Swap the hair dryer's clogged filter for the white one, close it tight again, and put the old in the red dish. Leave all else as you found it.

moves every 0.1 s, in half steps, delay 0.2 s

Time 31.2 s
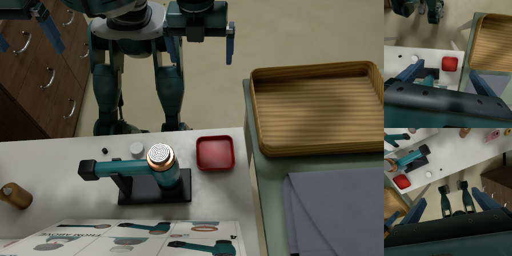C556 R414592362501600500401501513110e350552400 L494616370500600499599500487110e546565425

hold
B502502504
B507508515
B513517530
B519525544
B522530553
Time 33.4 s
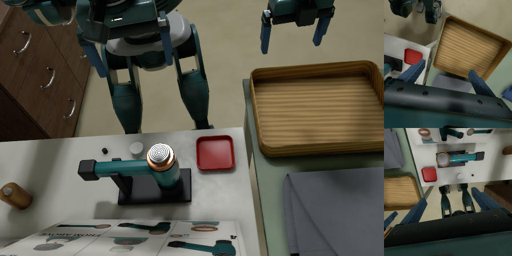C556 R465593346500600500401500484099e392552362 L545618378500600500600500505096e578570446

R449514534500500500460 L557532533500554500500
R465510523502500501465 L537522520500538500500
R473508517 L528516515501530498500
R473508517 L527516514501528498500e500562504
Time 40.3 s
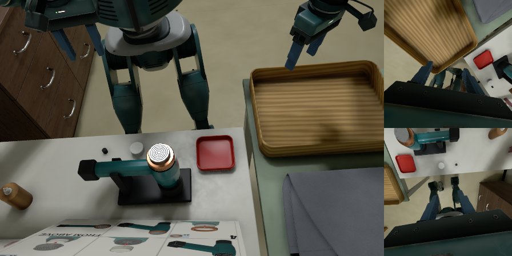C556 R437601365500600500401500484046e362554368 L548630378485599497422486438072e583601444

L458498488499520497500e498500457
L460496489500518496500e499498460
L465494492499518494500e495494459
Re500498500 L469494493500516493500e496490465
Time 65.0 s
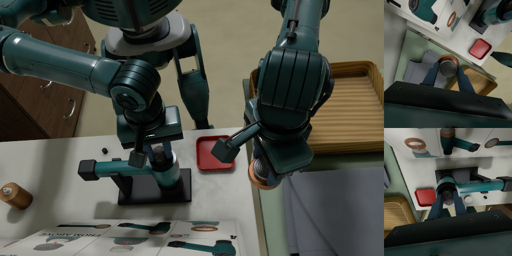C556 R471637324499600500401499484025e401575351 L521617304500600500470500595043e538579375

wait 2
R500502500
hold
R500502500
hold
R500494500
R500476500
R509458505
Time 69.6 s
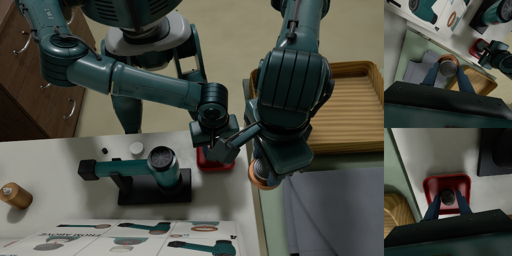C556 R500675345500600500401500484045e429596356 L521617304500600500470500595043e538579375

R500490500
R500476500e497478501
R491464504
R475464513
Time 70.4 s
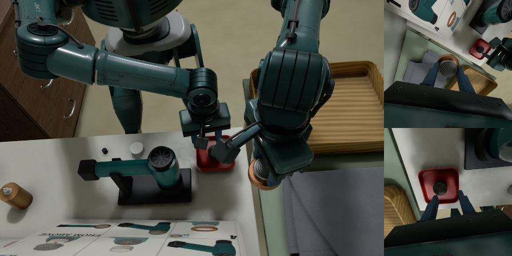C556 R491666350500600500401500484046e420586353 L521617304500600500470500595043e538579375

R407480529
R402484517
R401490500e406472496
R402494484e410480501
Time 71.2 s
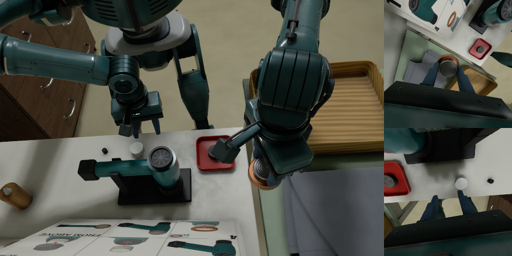C556 R452661352501600500401501484046e382575351 L521617304500600500470500595043e538579375

R479518492
hold
R498502499500500500500
hold
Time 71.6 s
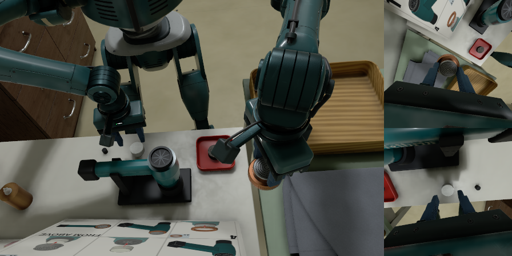C556 R446664350500600500401500484046e377577352 L521617304500600500470500595043e538579375

hold
hold
R502514501
R502530504
R503542507
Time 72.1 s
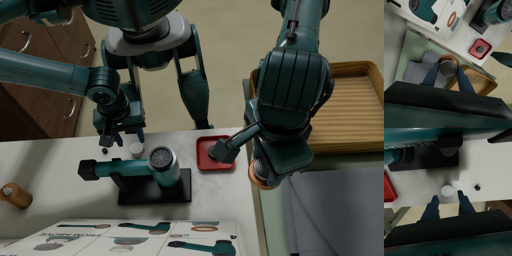C556 R446664350500600500401500484046e377577351 L521617304500600500470500595043e538579375

R502546504
R502544501
R500536500
R499520502
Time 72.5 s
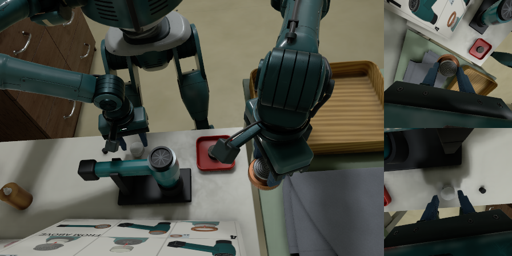C556 R446673350500600500401500484046e380583350 L521617304500600500470500595043e538579375

hold
hold
R500500500500500500472
hold
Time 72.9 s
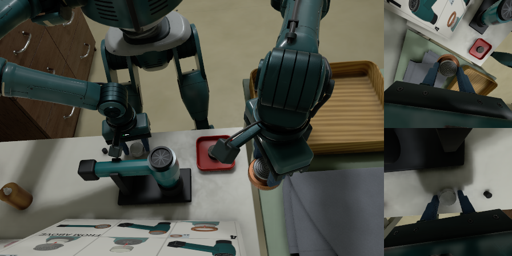C556 R446676351500600500401500484046e380584349 L521617304500600500470500595043e538579375

hold
hold
hold
hold
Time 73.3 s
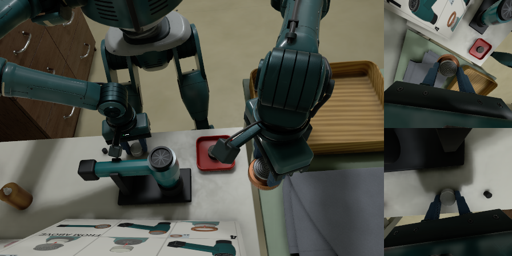C556 R446676350500600500401500484030e380584349 L521617304500600500470500595043e538579375

hold
hold
hold
hold
hold
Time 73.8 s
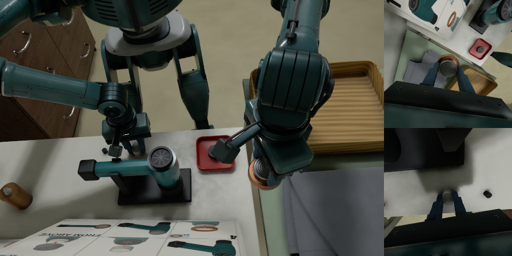C556 R446676350500600500401500484023e380584349 L521617304500600500470500595043e538579375

R500502500500500500490
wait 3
R500502500500500500504
hold
hold
R500484500
R501466498e499474506
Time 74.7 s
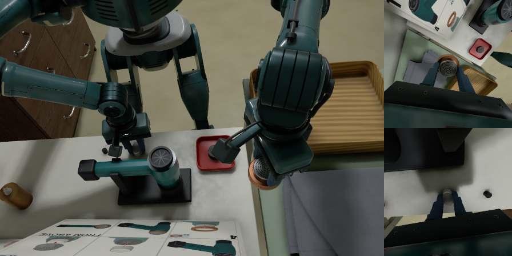C556 R446676350500600500401500484023e380584349 L521617304500600500470500595043e538579375

R505448496
R509438494
R513422487
R514408481
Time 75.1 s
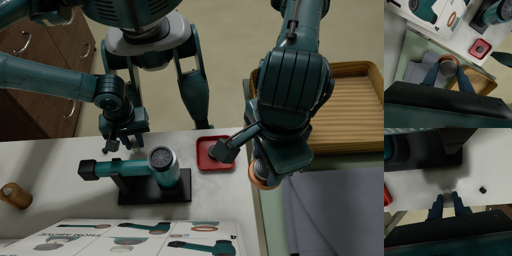C556 R447666350501600500401500484023e379578351 L521617304500600500470500595043e538579375

R517400480
R519398481
R525400475e515458514
R531404465e525460513
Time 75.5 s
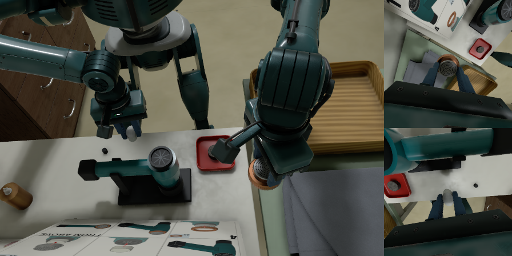C556 R450645346501600500401501484023e378570354 L521617304500600500470500595043e538579375

R544418452
R556438443
R563466436
R564488434
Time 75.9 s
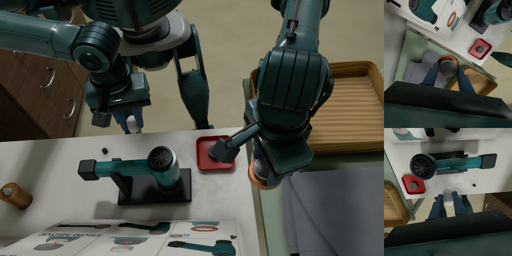C556 R458629338500600500401501484023e383564355 L521617304500600500470500595043e538579375

R551500444
R536502461
R518502478
hold
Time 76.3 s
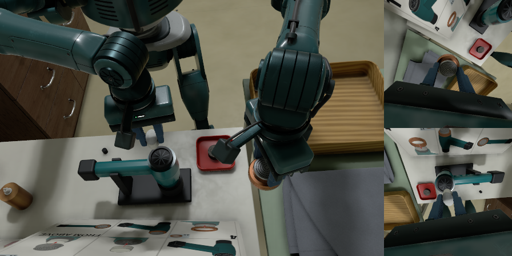C556 R470626325500600501401500484023e400568354 L521617304500600500470500595043e538579375

R500502500
hold
hold
hold
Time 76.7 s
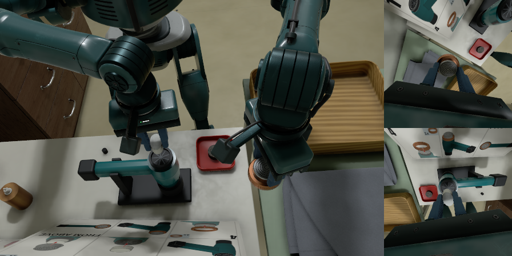C556 R471626324501600500401501484023e401568354 L521617304500600500470500595043e538579375

R498518499
R499536497501500503500
R499544497
R499538497
R499530502e499506497
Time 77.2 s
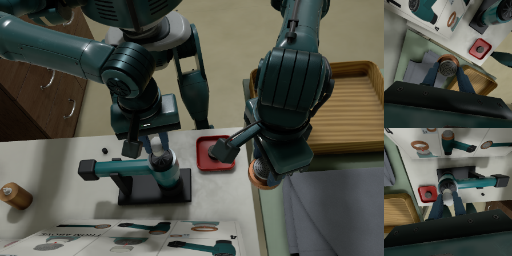C556 R471631324499600500401499484023e402571353 L520617304500600500470500595043e538579375

R500522500
hold
hold
R499502502
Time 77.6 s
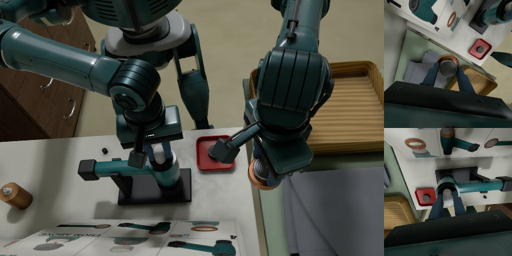C556 R471637324499600500401499484023e402572352 L521617304500600500470500595043e538579375

hold
R500502500500500500523
hold
hold
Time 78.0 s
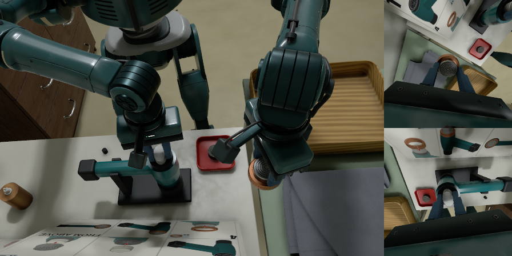C556 R471637324500600500401500484023e402572352 L521617304500600500470500595043e538579375

hold
hold
hold
R500498500 L497500501
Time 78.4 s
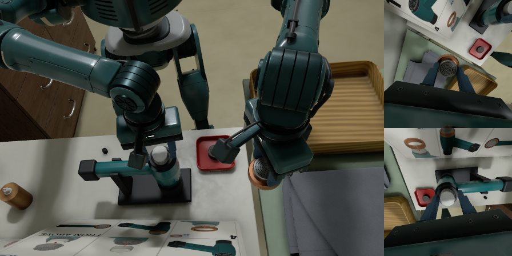C556 R471637324500600500401500484046e402572352 L521617304500600500470500595043e538579375

R499484502 L482502506
R496468507 L464504513
R481464523 L439508523e504494505
R463470541 L419510532
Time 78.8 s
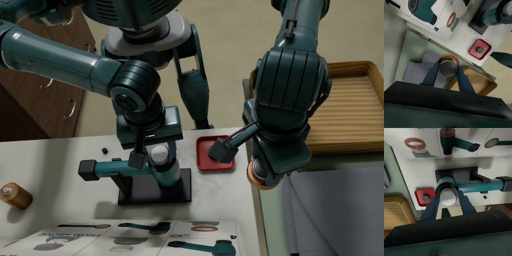C556 R471635324499600500401500484046e401571352 L518617305500600500470500595043e539579375

R446478561 L404512537
R435484575 L399512539
R430486584e416468521 L399514539
R428486587e418470527 L400514540
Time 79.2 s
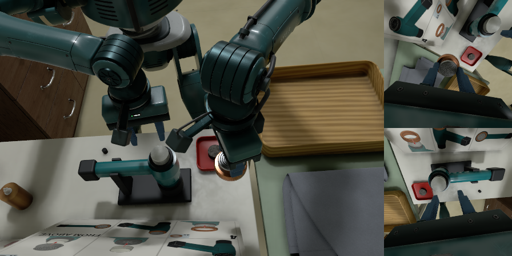C556 R462629334500600500401500484046e388565355 L500620312500600500470500595043e538579375

R428486587e423476530 L404514537
R429488585e425482531 L411512534
R431488582e428486533 L429510527
R436488578e435490533 L451506519
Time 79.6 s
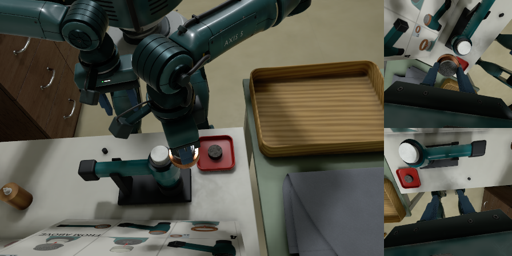C556 R449626350500600499401500484046e375560359 L482622319500600500470500595043e533579373

R451490561e450494528 L476504509
R465494542e464498520
R482498522e482500510 L500500500
Re494500501
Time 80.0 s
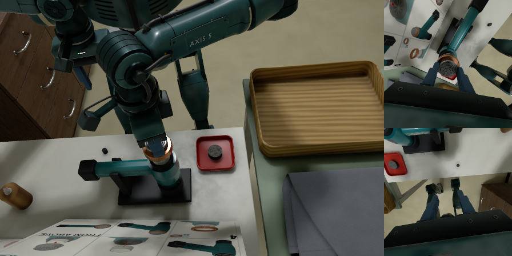C556 R435624366500600499401500484046e361558366 L470624323500600500470500595043e528579371

hold
hold
hold
L501514498
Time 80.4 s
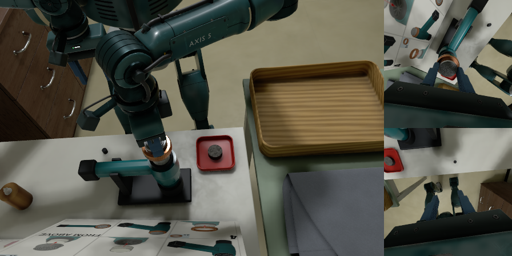C556 R433624369499600500401499484046e359558367 L470624323500600500470500595043e528579371

L501526498
L503534499
L501532498
L500528500
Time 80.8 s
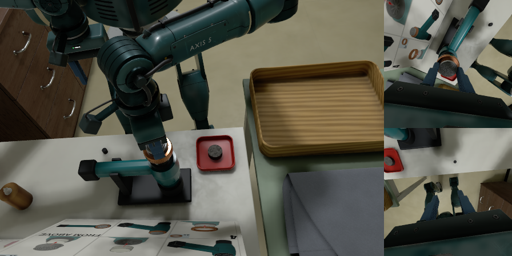C556 R433624369499600500401499484046e359558367 L471627323500600500470500595043e528581371

L500522500
L500518500
L500516500
L500510500
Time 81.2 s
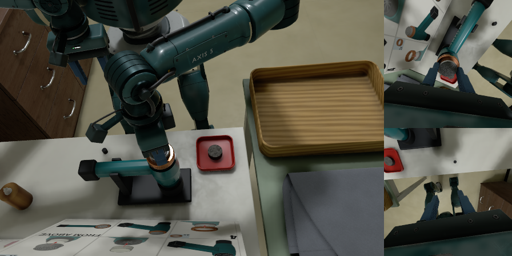C556 R433624369499600500401499484046e359558367 L471633323500600500470500595043e529584370

hold
hold
L500504500500500500525
hold
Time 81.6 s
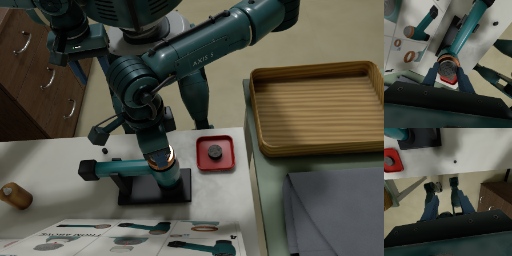C556 R433624369499600500401499484046e359558367 L471634323500600500470500595043e529584370

hold
hold
hold
hold
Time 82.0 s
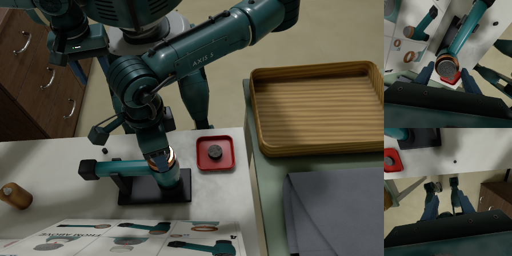C556 R433624369499600500401499484046e359558367 L471635323500600500470500595068e529584370

L500508500
L502522501e501504498
L502524501501500498500e500502500
R500500500 L500512500
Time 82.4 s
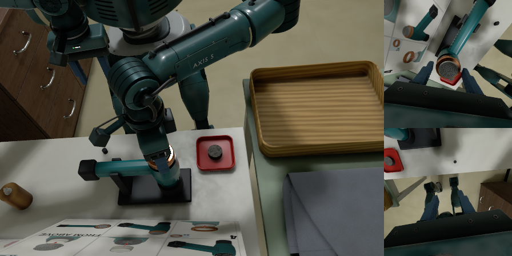C556 R433624369499600500401499484046e359558367 L471636323500600500470500595068e529585370

hold
hold
hold
L500500500500500500460
L500500500500500500460
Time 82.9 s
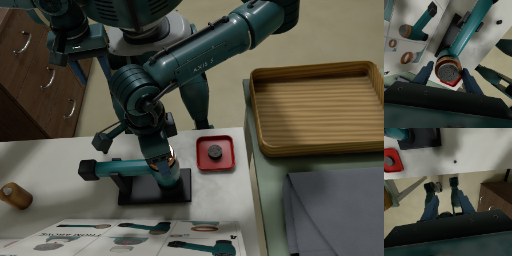C556 R433624369499600500401499484046e359558367 L471639323501600500470500595068e529585370

L500500500500500500460
L500500500500500500490
L500500500500506500490
L500500500500516500490
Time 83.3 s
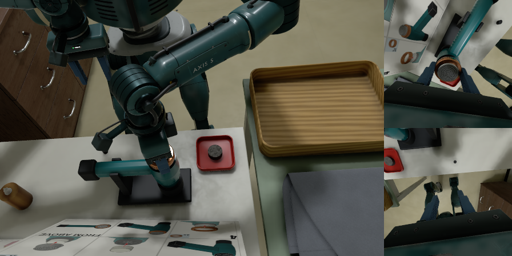C556 R433624369499600500401499484046e359558367 L471639323501600500470500595058e529585370

L500502500500540500500
L500502500502572501500
L500502500501594503500
L500502500501604503500e501506498
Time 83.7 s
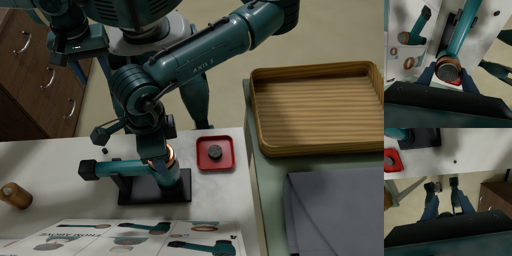C556 R433624369499600500401499484046e359558367 L471639323501600500500500600057e529586370

L500502500502610501500
L500502500502610501500
L500502500502610501500e500506500
L499502502502610501500
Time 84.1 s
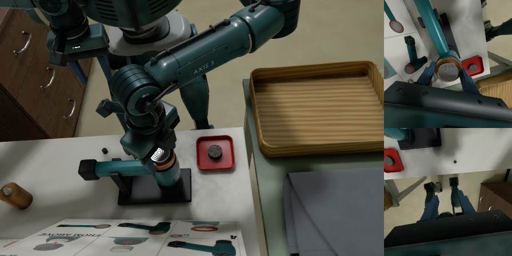C556 R433624369499600500401499484046e359558367 L471639323501600500571500571057e529588370

L499502502502610501500
L500502500502610501500e502502501
L500502500502610501500
L500502500502610501500
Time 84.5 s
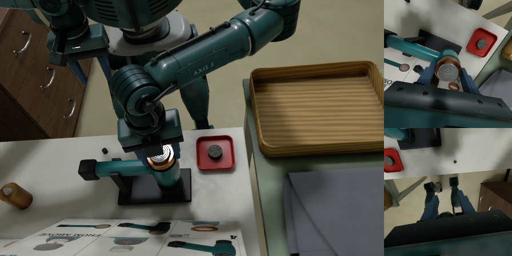C556 R433624369499600500401499484046e359558367 L471639323500600500600500507057e529589370

L500502500502610501500
L502502501502610501500
L502502501502610501500e503500502
L502502501502612501500
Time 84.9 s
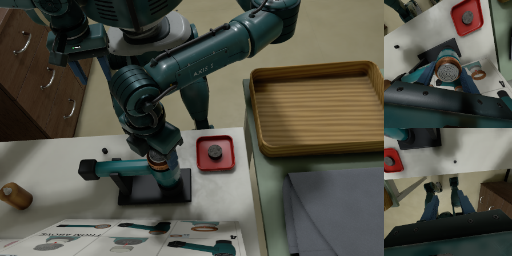C556 R433624369499600500401499484046e359558367 L471639323501600500567500426057e529591369

L502502501502610501500
L500502500502610501500
L500502500502610501500e498504499
L500502500502610501500
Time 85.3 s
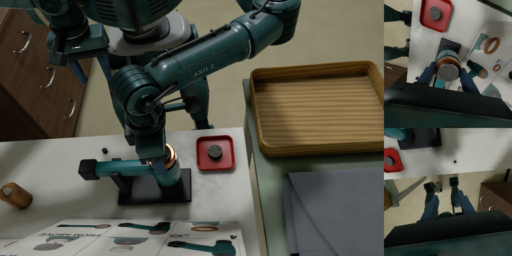C556 R433624369499600500401499484046e359558367 L471639323500600500491500400057e529591369

L502502501502610501500
L502502501502610501500e502500501
L502502501502610501500
L500502500502610501500
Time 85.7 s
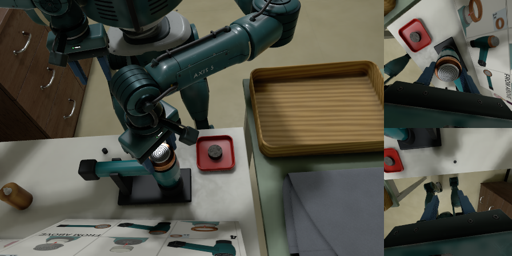C556 R433624369499600500401499484046e359558367 L471639323500600500422500438057e529592369

L500502500502608501500
L500502500500604500500e498500499
L500502500500580500500
L500502500500538500500
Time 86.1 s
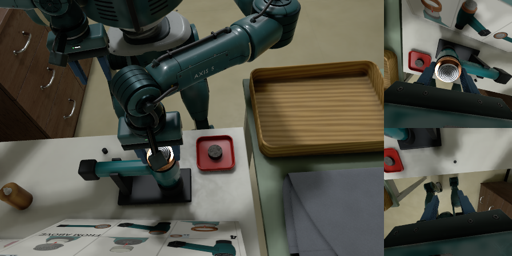C556 R433624369499600500401499484046e359558367 L471639323500600500400500503057e529593369

L500502500500510500500
hold
hold
L501502498500500500511
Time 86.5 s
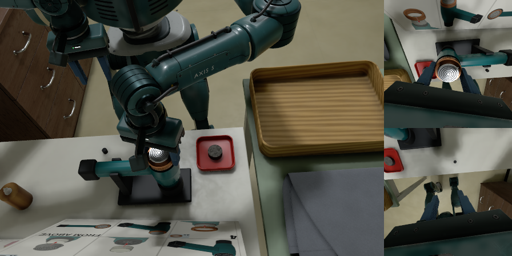C556 R433624369499600500401499484046e359558367 L471639323500600500404500529057e529592369

hold
L500500500
hold
L500498500500478500500
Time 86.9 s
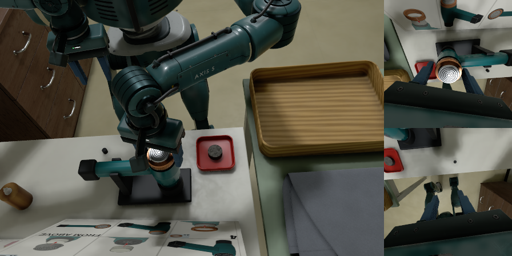C556 R433624369499600500401499484046e359558367 L471640323500600500404500529068e529593369

L500500500500440500500
L500500500501410498500e497494501
Re499498502 L500500500501398498500
L498498499500394500500
